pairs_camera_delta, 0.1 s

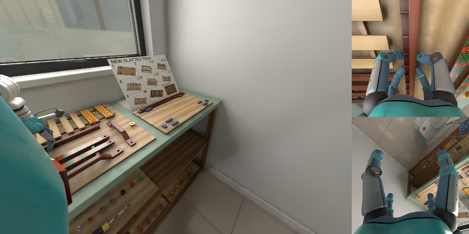R 291 -128 89, 0 85 53, -74 -35 57, 126, tips 0 -73 123, 72 0 123, 0 72 123, -72 0 123. L -467 111 412, 0 86 52, 100 -3 5, 31, tips 0 21 122, 24 0 122, 0 -24 122, -21 0 122. Base. Head 42 32. Camera 333, 0 -85 -53

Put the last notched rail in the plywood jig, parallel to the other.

R: position x=+0 y=+0 z=+0 | L: position x=+1 y=-16 z=-8 rotation rx=+0.1 ry=+0.0 rz=+0.0 grip=-15 thumb thumb_x=+0 thumb_y=-15 thumb_z=-8 index index_x=-23 index_y=+0 index_z=-11 middle middle_x=+0 middle_y=+23 middle_z=-12 ring ring_x=+22 ring_y=+0 ring_z=-12 | base forward=+0 left=+0 turn_left=+0.0
